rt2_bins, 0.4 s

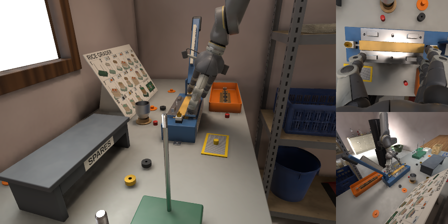R 469 -330 100, 35 -4 -93, -13 -99 0, 138, tips 0 -83 177, 30 94 177, 0 79 178, -30 95 177. Base. Camera 482 397 356, 11 -91 -39, -99 -11 -4

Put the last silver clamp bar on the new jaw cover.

0 128 128 125 128 128 128 49 128 128 128 128 128 128 128 128 128 128 128 128 128 128 128
